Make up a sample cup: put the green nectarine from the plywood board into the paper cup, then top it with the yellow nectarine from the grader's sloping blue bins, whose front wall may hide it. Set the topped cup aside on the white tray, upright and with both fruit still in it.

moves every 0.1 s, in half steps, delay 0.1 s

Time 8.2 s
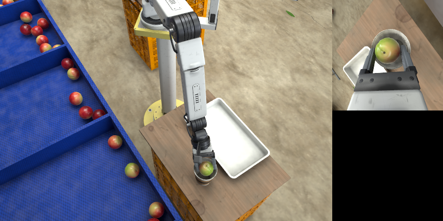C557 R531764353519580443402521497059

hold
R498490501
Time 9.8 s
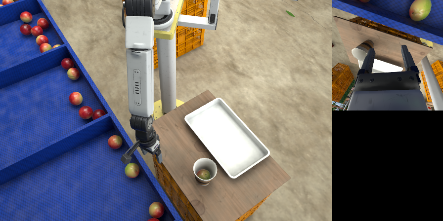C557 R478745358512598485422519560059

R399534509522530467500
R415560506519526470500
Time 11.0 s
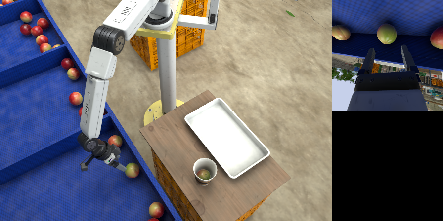C557 R449765360542590497452525584059

R524550496
R528558495
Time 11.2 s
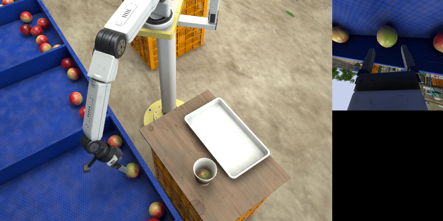C557 R451770360543590497452525584059

R526554497
R520542499
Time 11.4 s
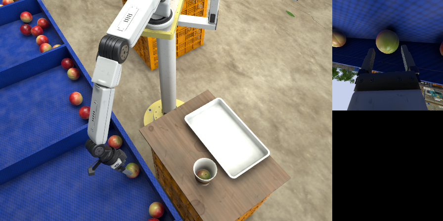C557 R454776359543590497452525584067

R515532500
R513526501
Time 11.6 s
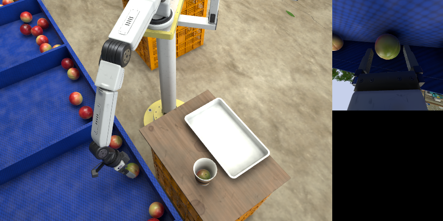C557 R456780359543590497453525584068

R508514500
hold
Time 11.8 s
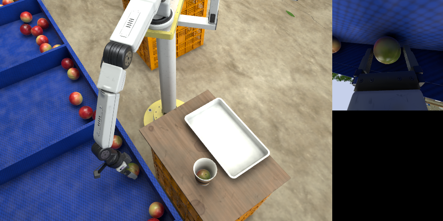C557 R457782359543590497452525584068

R500500500
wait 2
R500500500500500500497
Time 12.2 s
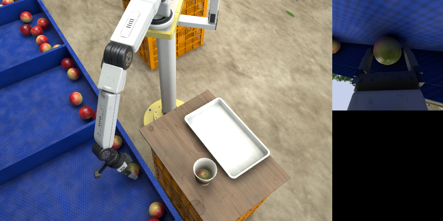C557 R457783359543590497452525584068

hold
hold
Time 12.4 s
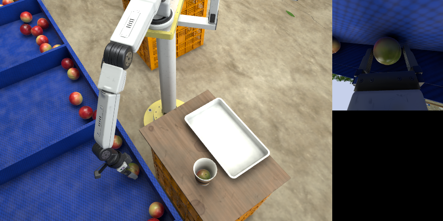C557 R457783359543590497452525584065

R500500500500500500497
hold
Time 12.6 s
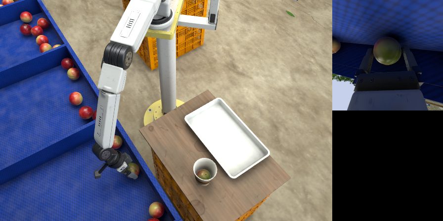C557 R457783359543590497452525584062

R500500500500500500497
hold
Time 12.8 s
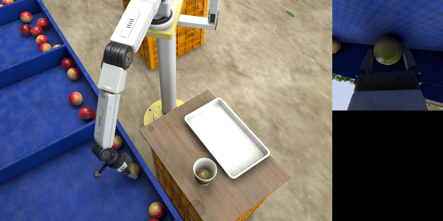C557 R457783359543590497452525584060

R500500500500500500497
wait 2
R499488498499500502497
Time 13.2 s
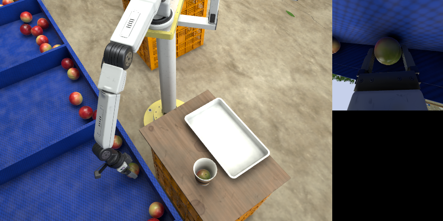C557 R457783359542590497452525584059

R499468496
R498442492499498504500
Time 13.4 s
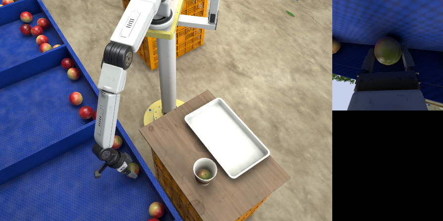C557 R457782359542591497452525584058

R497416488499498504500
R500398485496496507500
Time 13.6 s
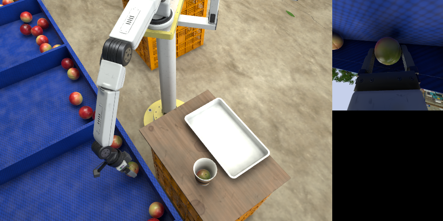C557 R457777359541591496452525584058

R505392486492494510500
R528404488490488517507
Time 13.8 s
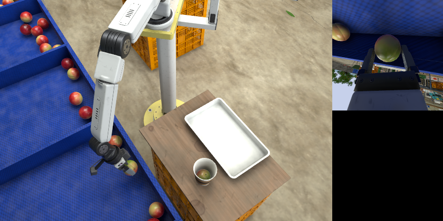C557 R457766357539592495450525583059

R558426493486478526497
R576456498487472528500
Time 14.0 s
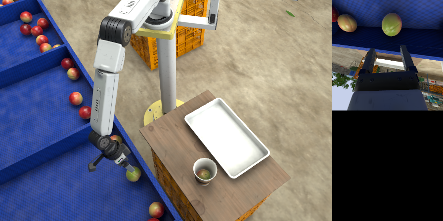C557 R459755356533594493446525580056

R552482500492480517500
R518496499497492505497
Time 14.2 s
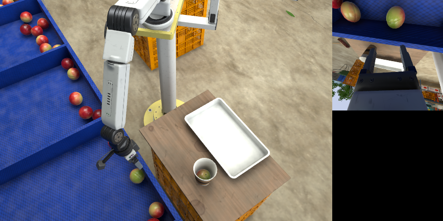C557 R467750355524597491435522573053

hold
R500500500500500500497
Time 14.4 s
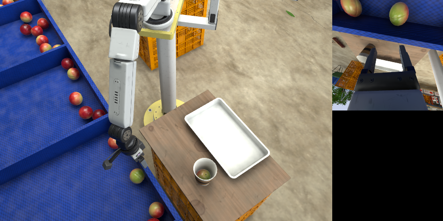C557 R469750355522597491432522570050

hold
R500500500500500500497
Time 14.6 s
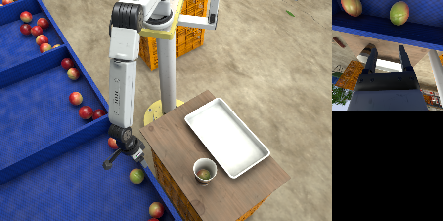C557 R470749355522597491432522570047

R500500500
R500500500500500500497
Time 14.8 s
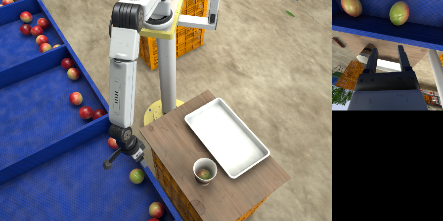C557 R470749355522597491432522570044

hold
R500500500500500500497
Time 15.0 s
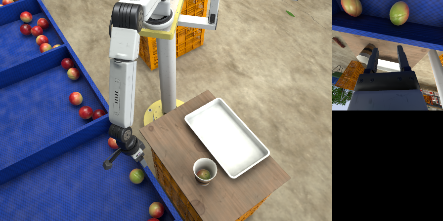C557 R470749355522597491432522570041

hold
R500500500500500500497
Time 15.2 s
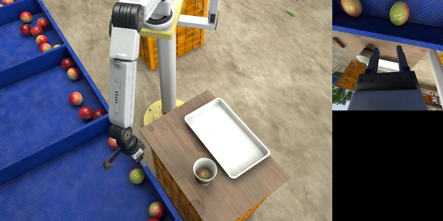C557 R470749355522597491432522570038

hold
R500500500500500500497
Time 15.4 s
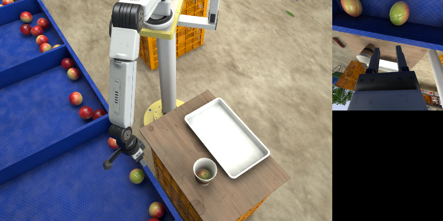C557 R470749355522597491432522570035

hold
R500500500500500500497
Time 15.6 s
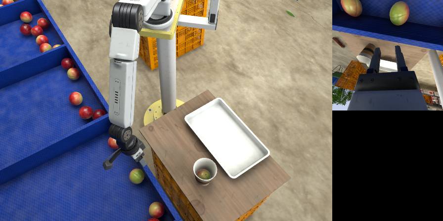C557 R470749355522597491432522570032

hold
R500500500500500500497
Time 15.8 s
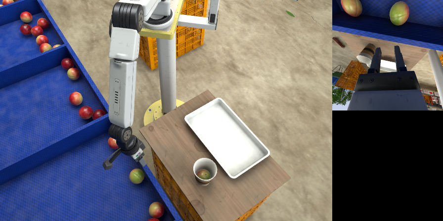C557 R470749355522597491432522570029

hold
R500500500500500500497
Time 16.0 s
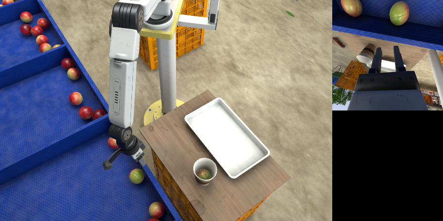C557 R470749355522597491432522570026

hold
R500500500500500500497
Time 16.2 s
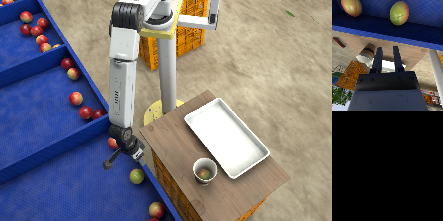C557 R470749355522597491432522570023

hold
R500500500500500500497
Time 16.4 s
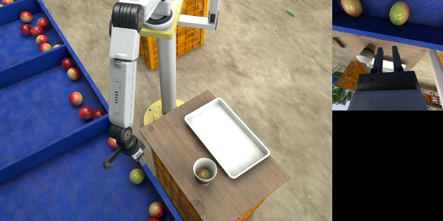C557 R470749355522597491432522570020

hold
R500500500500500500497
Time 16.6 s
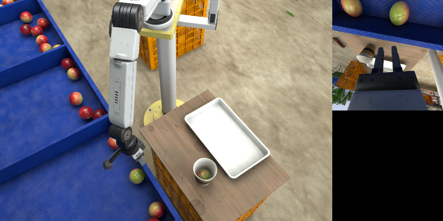C557 R470749355522597491432522570017

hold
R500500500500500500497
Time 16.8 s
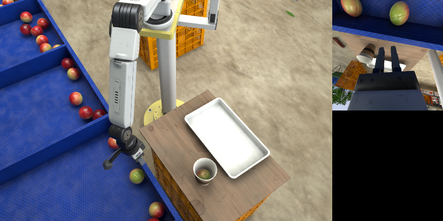C557 R470749355522597491432522570014

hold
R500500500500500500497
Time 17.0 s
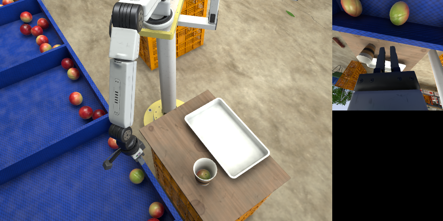C557 R470749355522597491432522570011

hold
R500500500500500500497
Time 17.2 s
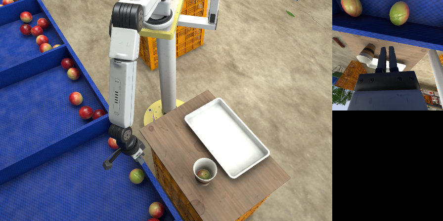C557 R470749355522597491432522570006

R492506500503502495540
R481514499506508490540
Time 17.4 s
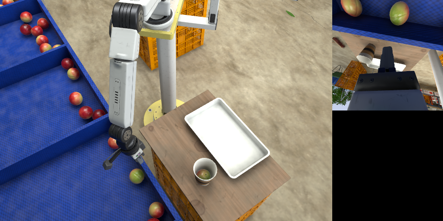C557 R470749355522597491432522570000

R466526499510512483540
R452538498512516474540
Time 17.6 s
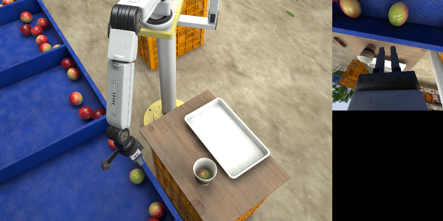C557 R468751355525597492435522572024

R444548499510518468527
R445554496508518467500
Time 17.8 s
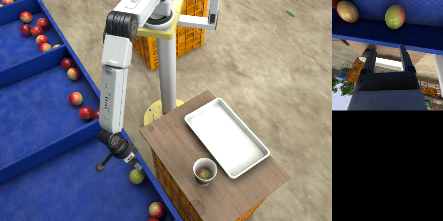C557 R463754355533594495441525577062

R456550497503514472500
R470540498501510481500
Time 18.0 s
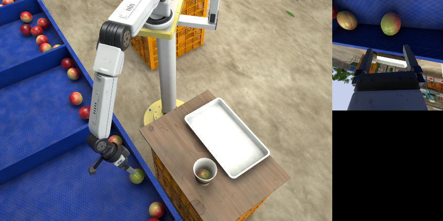C557 R457760355544590495449529581068

R485526498
R494512500499502496500
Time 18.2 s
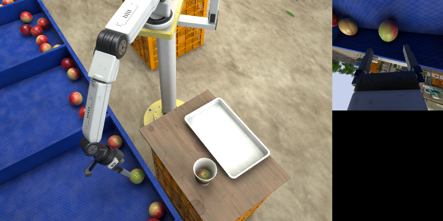C557 R454764355550586494455533583068

hold
R499500498500500500500
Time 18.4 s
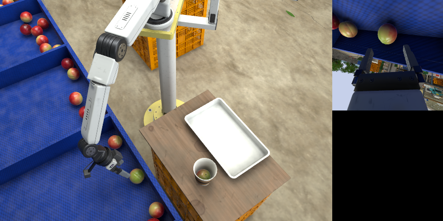C557 R453766355551585493456533583068

hold
R500500500
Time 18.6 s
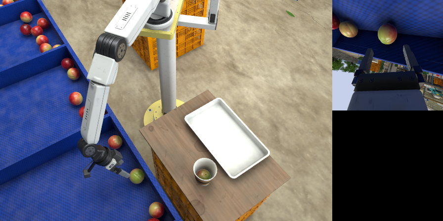C557 R453766355552585493456534583068

R502502501
R508514498
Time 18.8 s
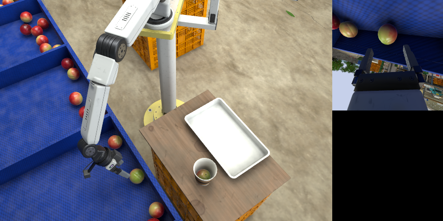C557 R453766355552585493456533583068

R517530495
R528548495
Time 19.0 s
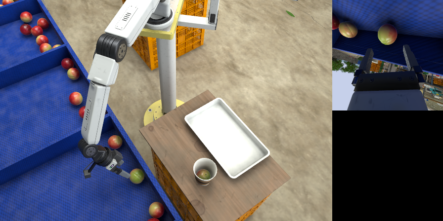C557 R454767354551585493456533583068

R534556495
R532550497
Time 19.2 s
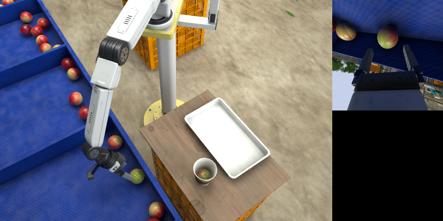C557 R456772354551585493456533583068

R524540498
R520530499
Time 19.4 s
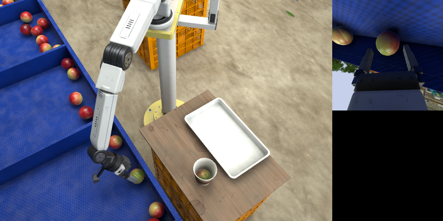C557 R460777354552585493456533583068

R516526500
hold
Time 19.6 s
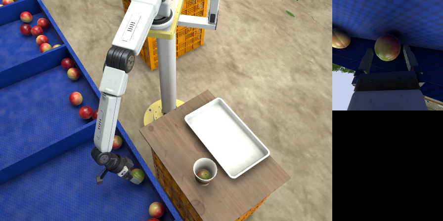C557 R462781353552585493456533583068

R502504499
R500500500
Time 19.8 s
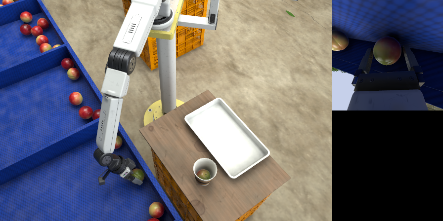C557 R463783353551585493456533583068

hold
hold
R500500500500500500497
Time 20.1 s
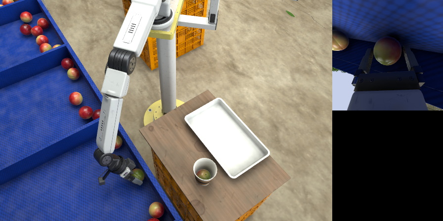C557 R463783353551585493456533583068

hold
R500500500500500500497
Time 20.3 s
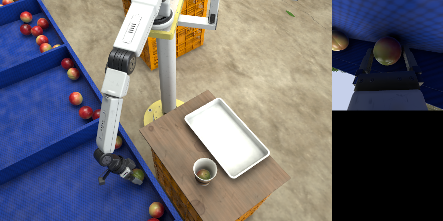C557 R463783353551585493456533583065

hold
R500500500500500500497
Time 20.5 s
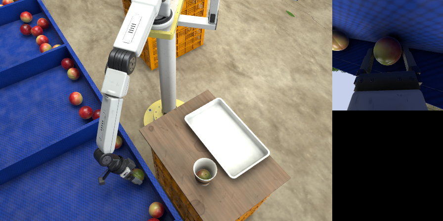C557 R463783353551585493456533583062

hold
R500500500500500500497
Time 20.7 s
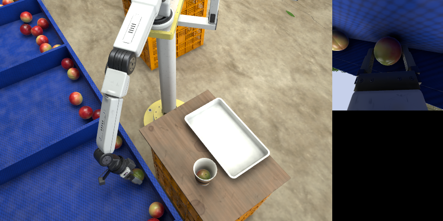C557 R463783353551585493456533583059

hold
R499488498
R499466496501500502497
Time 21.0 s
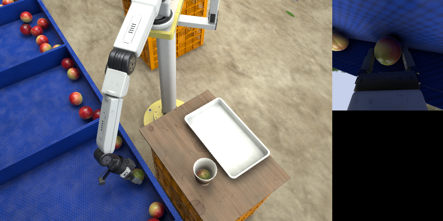C557 R463783353551585493456533583058

R498438492501500504500
R495414491502498506500
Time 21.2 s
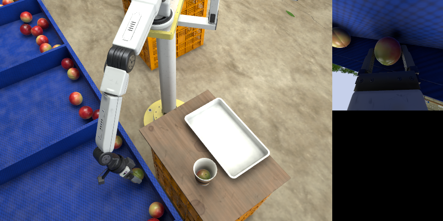C557 R463778353551586493456533583058

R499398488498496509500
R505390488495494512500
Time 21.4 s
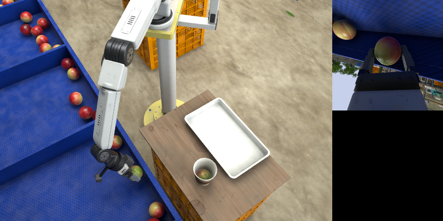C557 R462769352549587494454531583057

R527402493491488519500
R558426499487478530500
